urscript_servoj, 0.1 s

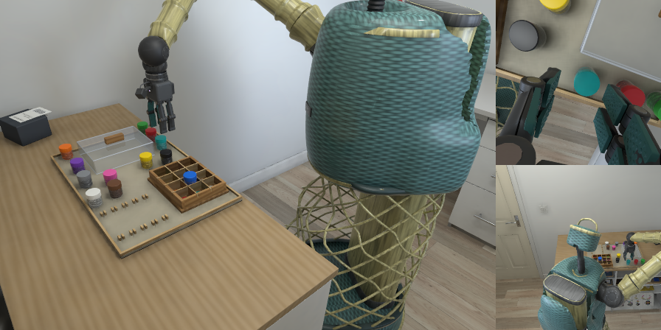R joints 129 32 45 117 113 59 29, 648 -112 105, 0 0 -100, 59 -81 0, 51. Torso joints 558. Base. Camera 494 992 623, -10 -84 -53, -99 11 2
servoj([2.2545, 0.5594, 0.7856, 2.0358, 1.9756, 1.0237, 0.4990])
rq_move(138)
set_torso([0.558])
set_base([0.000, 0.000, 0.0000])

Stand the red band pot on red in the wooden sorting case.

servoj([2.2416, 0.6224, 0.7487, 2.0029, 1.9490, 1.0322, 0.4111])
set_base([0.000, 0.000, -0.0003])
